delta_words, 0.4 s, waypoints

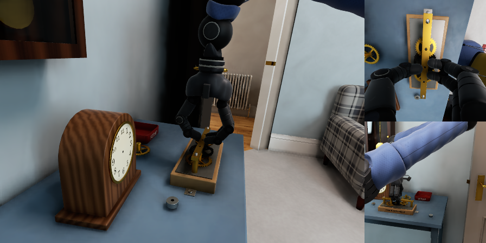R 69 223 524, -1 100 0, 97 1 -26, 9, tips 0 -17 159, 15 14 161, -15 14 161. Base. Camera 299, 2 32 95, 100 -7 0

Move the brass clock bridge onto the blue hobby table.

R down 1 close 9t500506496i500496497m500496497 B500500500
